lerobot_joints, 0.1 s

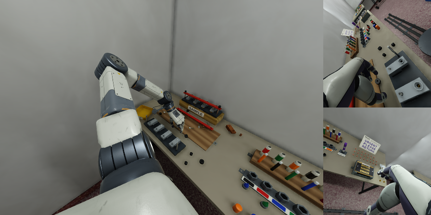R joints -50 83 104 110 96 -106 14, 340 -498 433, 0 0 -100, 100 0 0, 96, tips 15 -12 123, 21 106 124, 4 106 125, -13 107 122, -28 104 102. L joints 6 109 -46 101 -21 44 66, 369 487 82, 14 2 -99, -35 94 -2, 34, tips 15 -12 125, 15 -79 125, 6 -44 74, -10 -41 66, -22 -40 59. Torso joints 739. Base. Head 67 36. Camera 85 80 610, 32 74 -59, 92 -40 0
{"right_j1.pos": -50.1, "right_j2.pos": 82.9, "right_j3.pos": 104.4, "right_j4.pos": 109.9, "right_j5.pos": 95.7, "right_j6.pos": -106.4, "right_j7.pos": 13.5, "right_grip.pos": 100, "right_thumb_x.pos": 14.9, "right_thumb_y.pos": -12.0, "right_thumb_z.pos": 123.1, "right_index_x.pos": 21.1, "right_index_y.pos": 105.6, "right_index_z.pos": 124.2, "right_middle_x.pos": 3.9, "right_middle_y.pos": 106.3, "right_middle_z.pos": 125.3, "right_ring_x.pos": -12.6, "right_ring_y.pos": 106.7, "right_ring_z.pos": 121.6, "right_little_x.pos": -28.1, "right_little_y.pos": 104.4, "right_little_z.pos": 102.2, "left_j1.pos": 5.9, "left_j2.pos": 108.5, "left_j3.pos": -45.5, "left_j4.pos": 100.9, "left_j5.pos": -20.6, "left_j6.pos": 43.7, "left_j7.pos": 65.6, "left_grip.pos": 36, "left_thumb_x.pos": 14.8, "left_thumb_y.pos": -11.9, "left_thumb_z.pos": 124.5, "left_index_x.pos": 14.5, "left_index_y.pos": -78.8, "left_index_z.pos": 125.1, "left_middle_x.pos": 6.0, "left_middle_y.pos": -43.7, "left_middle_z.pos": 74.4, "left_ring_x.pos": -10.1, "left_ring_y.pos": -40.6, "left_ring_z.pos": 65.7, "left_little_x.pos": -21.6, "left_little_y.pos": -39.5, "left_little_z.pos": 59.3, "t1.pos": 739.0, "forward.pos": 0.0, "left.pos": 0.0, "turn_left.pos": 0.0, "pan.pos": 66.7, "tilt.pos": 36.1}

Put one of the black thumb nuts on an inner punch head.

{"right_j1.pos": -50.1, "right_j2.pos": 82.8, "right_j3.pos": 104.4, "right_j4.pos": 109.9, "right_j5.pos": 95.7, "right_j6.pos": -106.4, "right_j7.pos": 13.5, "right_grip.pos": 100, "right_thumb_x.pos": 14.9, "right_thumb_y.pos": -12.0, "right_thumb_z.pos": 123.1, "right_index_x.pos": 21.1, "right_index_y.pos": 105.6, "right_index_z.pos": 124.3, "right_middle_x.pos": 3.9, "right_middle_y.pos": 106.3, "right_middle_z.pos": 125.3, "right_ring_x.pos": -12.6, "right_ring_y.pos": 106.7, "right_ring_z.pos": 121.6, "right_little_x.pos": -28.1, "right_little_y.pos": 104.3, "right_little_z.pos": 102.2, "left_j1.pos": 7.1, "left_j2.pos": 105.6, "left_j3.pos": -44.7, "left_j4.pos": 103.5, "left_j5.pos": -20.8, "left_j6.pos": 33.3, "left_j7.pos": 65.0, "left_grip.pos": 25, "left_thumb_x.pos": 14.8, "left_thumb_y.pos": -21.3, "left_thumb_z.pos": 124.5, "left_index_x.pos": 14.6, "left_index_y.pos": -74.1, "left_index_z.pos": 125.2, "left_middle_x.pos": 6.0, "left_middle_y.pos": -43.4, "left_middle_z.pos": 74.4, "left_ring_x.pos": -10.1, "left_ring_y.pos": -40.6, "left_ring_z.pos": 65.4, "left_little_x.pos": -21.0, "left_little_y.pos": -39.6, "left_little_z.pos": 58.7, "t1.pos": 739.0, "forward.pos": 0.1, "left.pos": 0.0, "turn_left.pos": 0.0, "pan.pos": 66.6, "tilt.pos": 36.1}
